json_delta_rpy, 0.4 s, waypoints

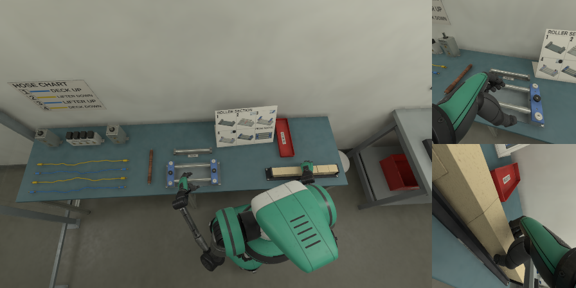R 262 -456 52, -8 -55 -83, 99 -13 -1, 47, tips 15 13 124, 21 76 126, 3 75 126, -12 74 122, -28 71 109. L 352 307 191, 18 -58 -79, -95 -31 1, 76, tips 15 -1 125, 21 -92 126, 4 -93 125, -12 -93 122, -28 -94 107. Base. Camera -20 280 1511, 40 -11 -91, -26 -97 1

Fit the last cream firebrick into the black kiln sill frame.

{"right": {"position": {"x": -0.4, "y": -0.2, "z": -1.4}, "rotation": {"roll": 0.1, "pitch": 0.3, "yaw": 0.1}, "grip": 0.57, "thumb": {"thumb_x": -0.2, "thumb_y": -3.8, "thumb_z": 0.0}, "index": {"index_x": 0.0, "index_y": 5.2, "index_z": -0.3}, "middle": {"middle_x": 0.0, "middle_y": 5.6, "middle_z": -0.3}, "ring": {"ring_x": 0.0, "ring_y": 6.2, "ring_z": -0.4}, "little": {"little_x": 0.0, "little_y": 8.3, "little_z": 0.0}}, "left": {"position": {"x": 0.8, "y": -0.2, "z": 0.0}, "rotation": {"roll": 0.0, "pitch": 0.2, "yaw": 0.0}, "grip": 0.80, "thumb": {"thumb_x": 0.1, "thumb_y": 0.4, "thumb_z": -0.4}, "index": {"index_x": 0.0, "index_y": -0.2, "index_z": 0.0}, "middle": {"middle_x": -0.1, "middle_y": -0.3, "middle_z": 0.0}, "ring": {"ring_x": -0.1, "ring_y": -0.6, "ring_z": 0.0}, "little": {"little_x": 0.0, "little_y": 0.1, "little_z": 0.2}}, "base": {"forward": 0.0, "left": -0.2, "turn_left": 0.0}}
